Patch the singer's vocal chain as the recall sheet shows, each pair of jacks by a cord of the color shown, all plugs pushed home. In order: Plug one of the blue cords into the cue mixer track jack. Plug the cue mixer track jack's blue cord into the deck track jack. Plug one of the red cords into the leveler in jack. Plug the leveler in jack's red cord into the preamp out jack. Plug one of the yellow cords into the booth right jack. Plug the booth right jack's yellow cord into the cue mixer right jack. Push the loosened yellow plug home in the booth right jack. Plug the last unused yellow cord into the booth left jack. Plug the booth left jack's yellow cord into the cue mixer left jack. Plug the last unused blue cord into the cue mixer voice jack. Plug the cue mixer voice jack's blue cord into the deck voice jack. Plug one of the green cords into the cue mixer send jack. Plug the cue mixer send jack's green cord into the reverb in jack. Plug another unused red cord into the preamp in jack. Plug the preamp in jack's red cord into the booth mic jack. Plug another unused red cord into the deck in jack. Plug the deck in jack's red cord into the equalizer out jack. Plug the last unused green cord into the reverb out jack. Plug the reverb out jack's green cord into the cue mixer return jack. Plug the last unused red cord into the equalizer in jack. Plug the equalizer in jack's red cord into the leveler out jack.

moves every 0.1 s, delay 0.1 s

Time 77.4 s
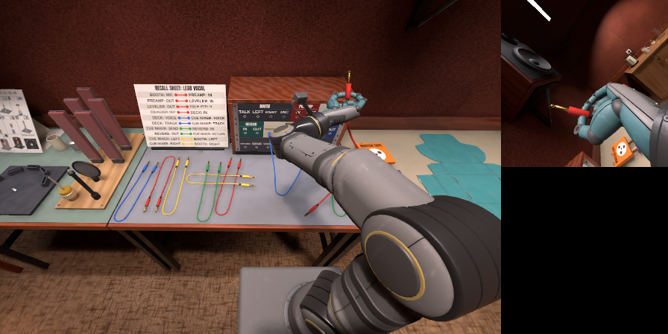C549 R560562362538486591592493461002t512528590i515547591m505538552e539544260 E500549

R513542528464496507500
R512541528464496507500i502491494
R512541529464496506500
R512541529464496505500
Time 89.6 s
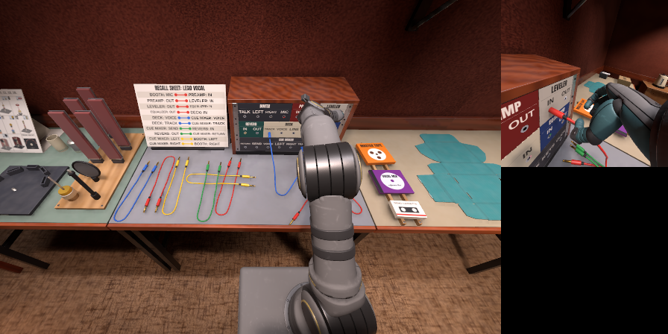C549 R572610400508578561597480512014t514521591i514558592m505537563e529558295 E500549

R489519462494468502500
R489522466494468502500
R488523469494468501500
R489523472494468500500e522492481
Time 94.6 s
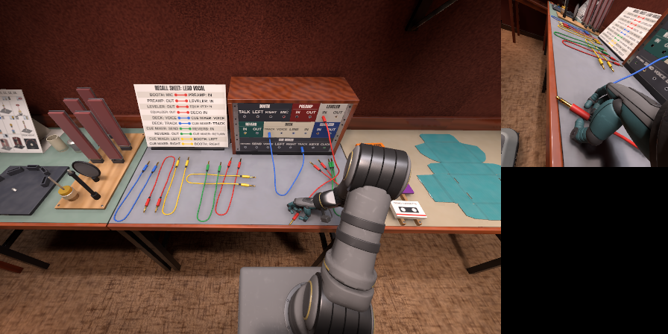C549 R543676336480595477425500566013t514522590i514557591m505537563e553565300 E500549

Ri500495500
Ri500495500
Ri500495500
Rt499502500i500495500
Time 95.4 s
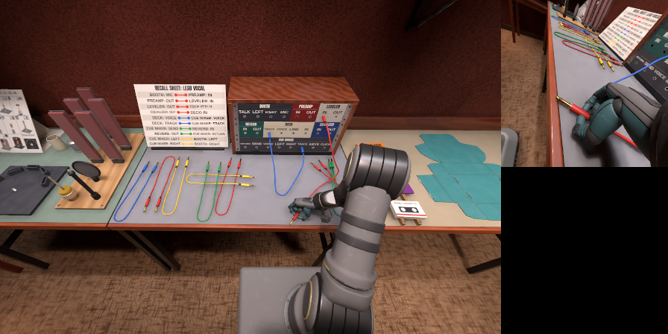C549 R543676335480595477425500566004t515526590i515548592m505537563e553565300 E500549

Rt501509496
Rt501510496i501491496m500500497
Rt501506498i500494498
Rt500503499i500497499m500500497
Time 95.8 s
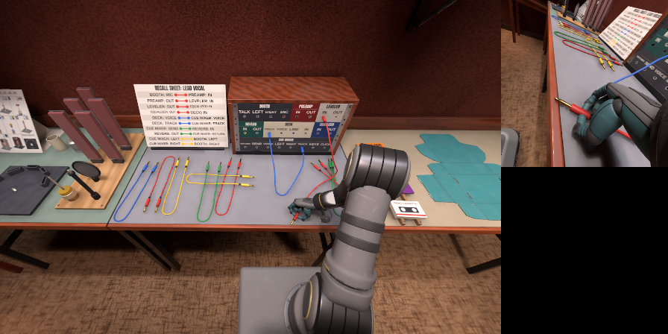C549 R543677335480595477425500566002t515528589i516547590m505537559e553565300 E500549

Rt501505499i501496499
Rt501506498i501495498m500500497
Rt501508498i501494497
Rt501509497i501492496m500500498
Rt501510496i502491495m500501498
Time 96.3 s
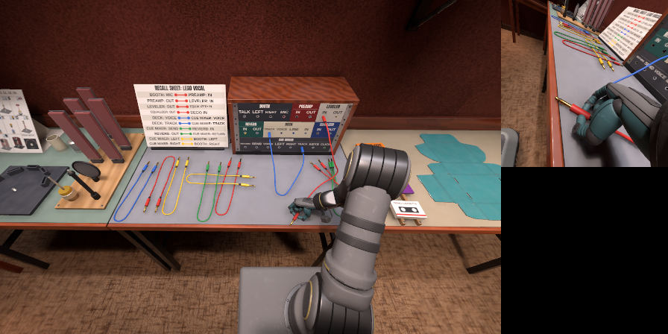C549 R543676335480595477425500566002t515527590i516547591m505537555e553565300 E500549

hold
hold
Rm500500499
hold
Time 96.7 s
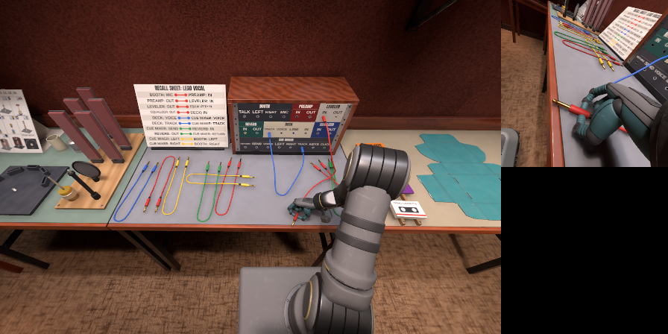C549 R543676335480595477425500566002t515528590i519547591m505538553e553565300 E500549

hold
hold
hold
R500501501496500504500
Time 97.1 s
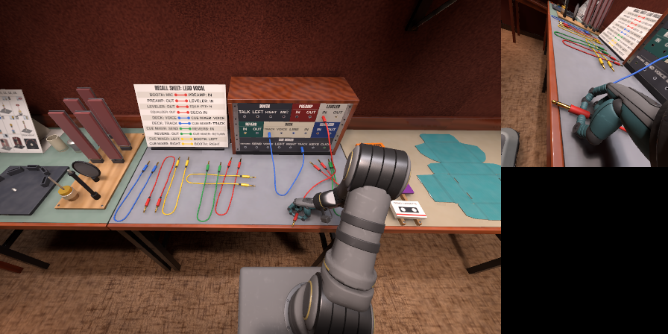C549 R543676335480595477425500566002t515528590i520547591m505538553e553565300 E500549

R501501501491500508500t502510495i498491494
R501500501486500512500
R501500501484500514500
R501500501483500515500
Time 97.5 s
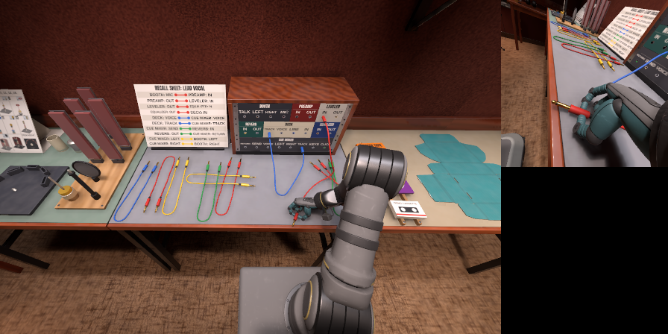C549 R543676335474592470425500566002t515528590i519547591m505538553e554567302 E500549

R501501500483500515500t503506498i497494497
R501501500485500513500t503503499i497496498
R500501500488500510500i498496498
R500500500493500506500t501505498
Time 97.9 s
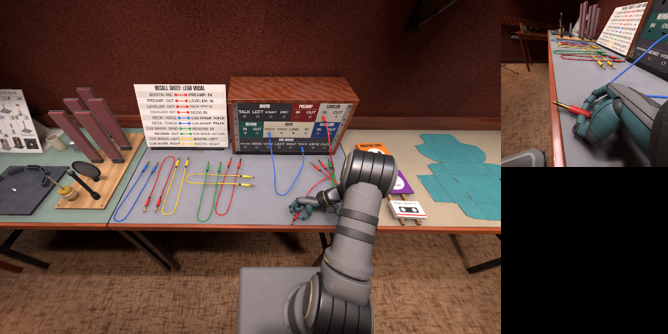C549 R542676335460579454425500566003t516528590i516547591m505538553e557576307 E500549

Rt501507497i501495498
Rt500505498i500497499
hold
hold
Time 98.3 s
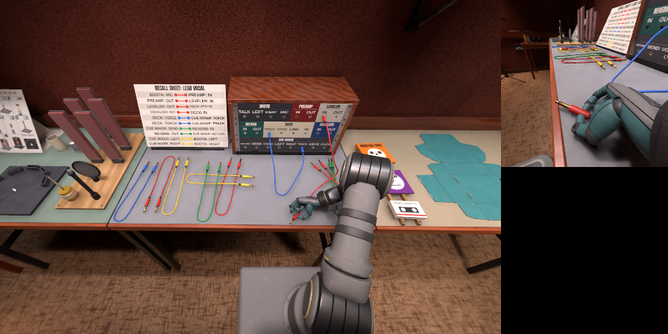C549 R542676335456574449425500566003t516527590i516547591m505537553e558579309 E500549

hold
hold
R500501501
hold
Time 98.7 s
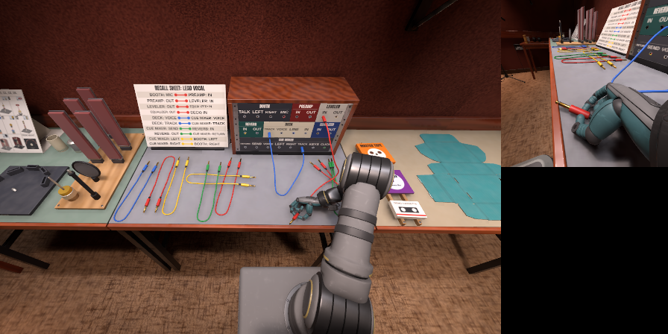C549 R542676335456574449425500566003t516527590i515548592m505537553e558579309 E500549

hold
Ri501495497
Rt500506498i501494497
Rt500507497i501493496
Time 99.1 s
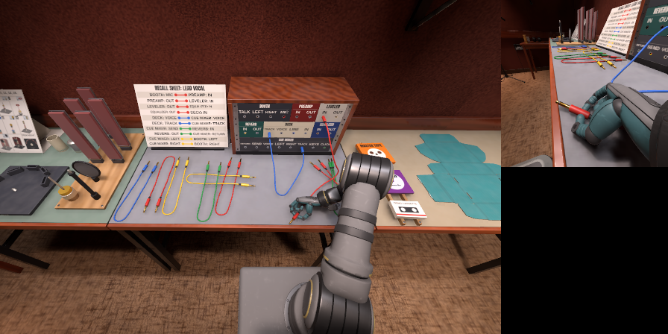C549 R542676335456574449425500566003t516527590i515548591m505537553e558579309 E500549

R500500500t501509496i502492496
Rt501510496
R500498500i502491495
R500495501t500506498i500494497
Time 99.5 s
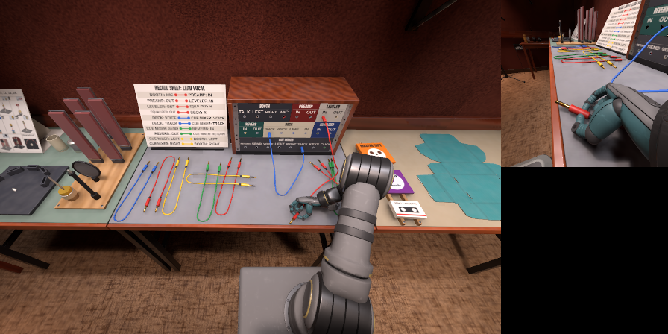C549 R542676335456574449425500566002t517528590i517547591m505537553e558579309 E500549

R501489502t500504499i498496498
R502481505500502500500
R504472509500507499500t501504498
R506464515499515497500
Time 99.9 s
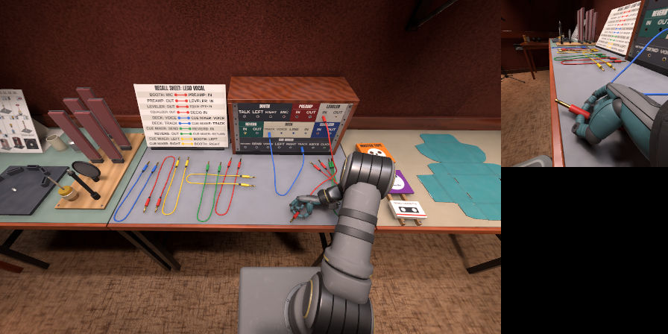C549 R542673335456574449425500566003t516527591i516547591m505537553e558577308 E500549

R508460519499522496500
R508460521499527495500
R508463521499530494500
R508466521498531494500
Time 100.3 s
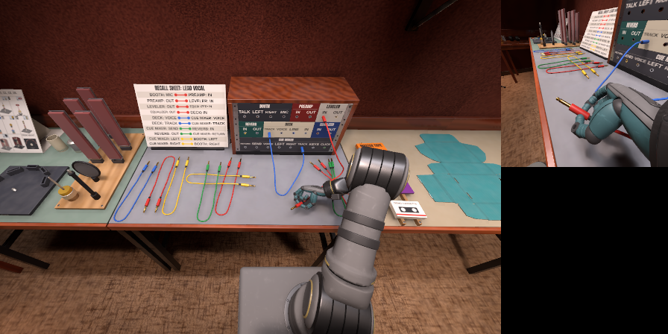C549 R544661341449575458440503580003t517527590i515547591m505537553e556567301 E500549

R507468520498531494500
R507470519497531495500
R506472518497530495500
R506473518496531495500
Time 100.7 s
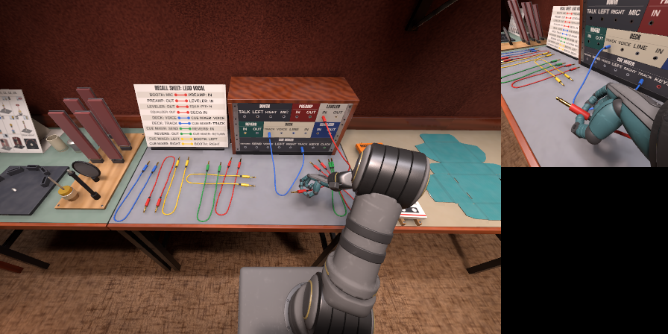C549 R547650349442579478475509597003t516527590i515547591m505537553e550555289 E500549

R506474518496531495500
R506475518495531496500
R506476518495530496500
R506477519495530497500
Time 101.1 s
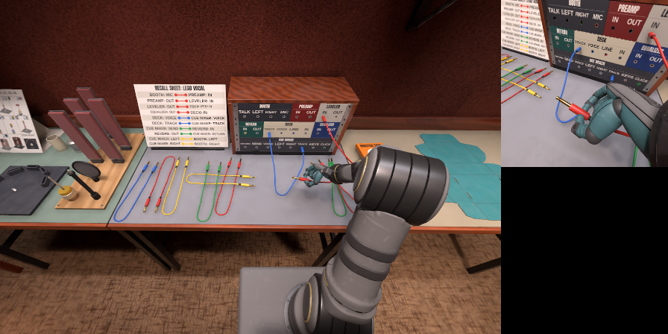C549 R548642355441581493506514599003t516527590i515547591m505537553e546551282 E500549

R507479520494531497500
R507480522494531498500
R507481523494531498500
R507482525494531499500
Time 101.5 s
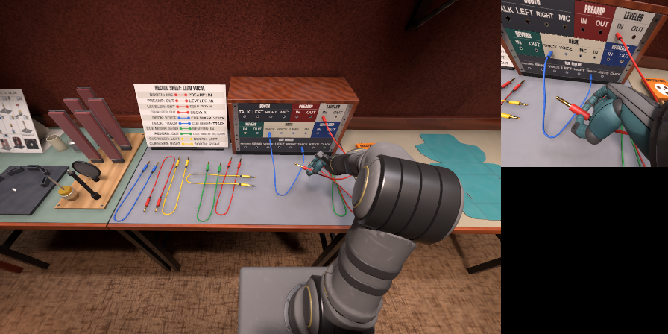C549 R551635361444583507540519590003t516527590i515547591m505537553e542548276 E500549

R508483526494531499500
R508484527494531500500
R508485528494532500500
R509486530494532501500t500505498e473510522
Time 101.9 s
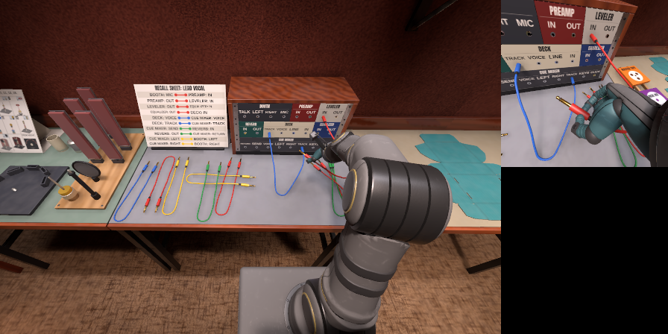C549 R553630370450584519567525570003t516527590i515547591m505537553e538548276 E500549

R509486531494532501500
R510485533495532501500t500506497i501495497
R510484536495532502500t500507497i501494497
R511484539495532503500t500508496i501493496
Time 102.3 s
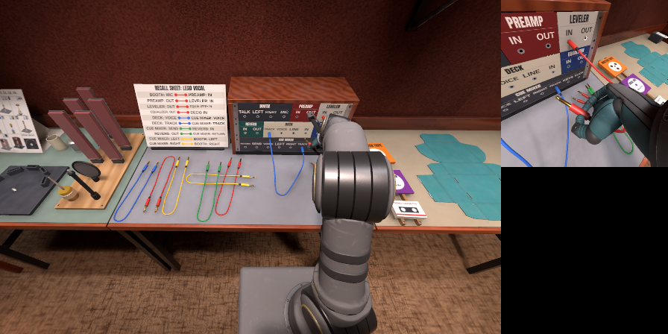C549 R556625380457585530587529540003t516527590i515547591m505537553e529551284 E500549

R510486543495528503500t500509496i501492496
R509490545496523503500t501510495i502491495
R506495542498515502500
R502501534t501511495i502490495
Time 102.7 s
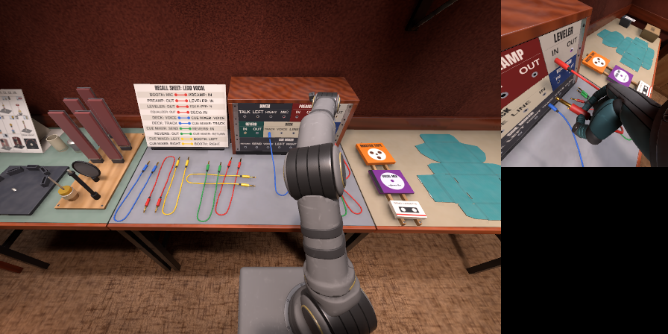C549 R560620393466586537594533509002t516528590i515547591m505537553e524562298 E500549

R500503525
R500502516501501500500
R500500511
Rt501507497i500492496
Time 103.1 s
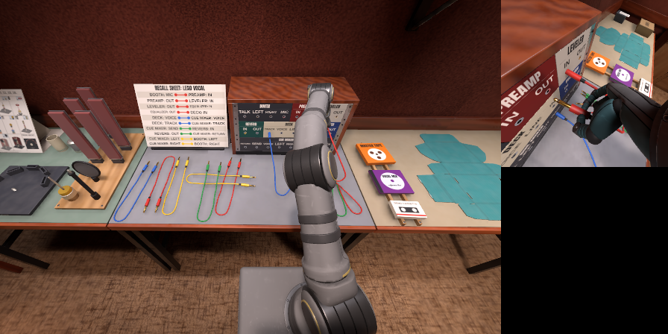C549 R560621403468586539594534502002t515528590i517547592m505537553e527571307 E500549

R500500504t501504498i499495497
hold
hold
R501499500i501495498
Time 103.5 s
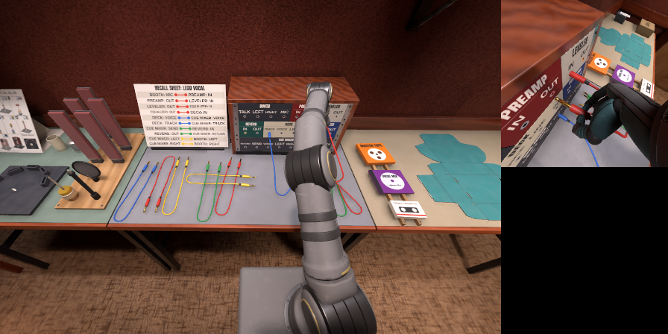C549 R560621405468586539594534502003t515527590i515547592m505537553e528573308 E500549

hold
hold
hold
hold
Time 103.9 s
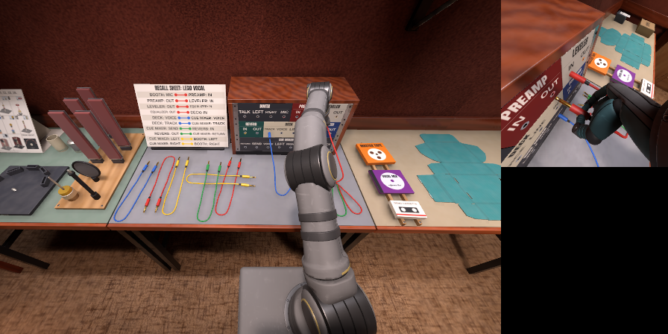C549 R560621405468586540594534502003t516527590i515547592m505537553e528573308 E500549

R501499499
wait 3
R501499501498501500500
R502499501496502500500
R502500502494503500500
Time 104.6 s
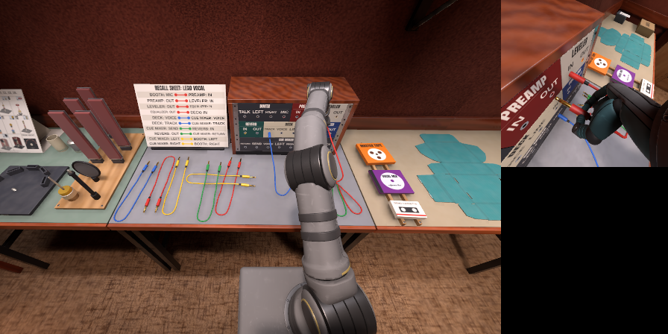C549 R560621405468586539594534501003t516527590i515547592m505537553e528573308 E500549

R501500502494503500500
R501500503
R501500504
R501500505
